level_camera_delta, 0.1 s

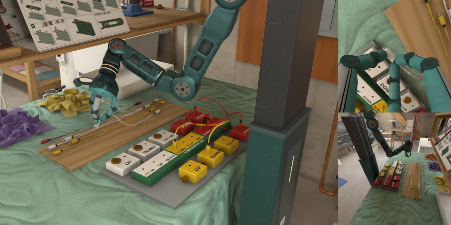R -233 578 1213, -20 98 -7, 20 11 97, 12, tips 0 -23 153, 8 5 150, -8 5 150. Base. Camera 1549, 1 42 91, 100 -2 0

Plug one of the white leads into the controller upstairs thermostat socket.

R554506479523503497488i487493491m513493491 B500500500
